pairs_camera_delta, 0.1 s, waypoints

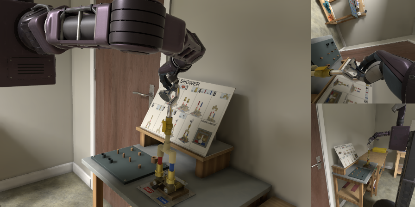R 52 -54 841, 23 67 71, -71 -39 59, 11, tips 13 27 104, 20 50 105, 5 50 105, -9 36 47, -18 35 43. Base. Camera 513, 6 -97 -23

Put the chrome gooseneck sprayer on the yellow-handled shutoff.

position x=+0 y=+4 z=+2 rotation rx=+0.1 ry=-0.2 rz=+0.1 grip=-11 thumb thumb_x=+1 thumb_y=+11 thumb_z=-3 index index_x=-1 index_y=-6 index_z=-2 middle middle_x=-1 middle_y=-6 middle_z=-3 ring ring_x=+0 ring_y=-1 ring_z=+1 little little_x=+1 little_y=-1 little_z=+1 | base forward=+0 left=+0 turn_left=+0.0
